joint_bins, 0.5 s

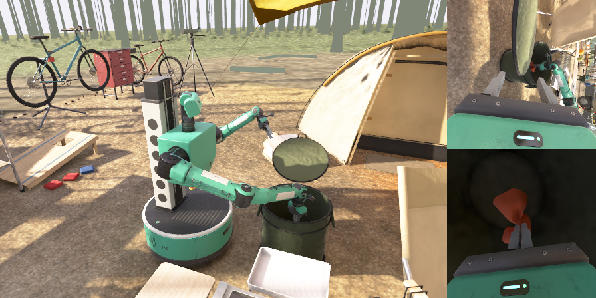R joints 70 -7 -90 45 71 -80 4, 678 84 274, 3 -7 -100, 77 -63 6, 3. L joints 143 123 -109 115 107 -85 26, 386 566 608, 63 -45 -64, 17 -72 67, 70. Torso joints 139. Camera 846 -1299 1341, -37 84 -40, 92 40 -3

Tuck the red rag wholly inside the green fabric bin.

108 108 121 85 123 151 94 100 128 99 97 86 124 142 112 162 129
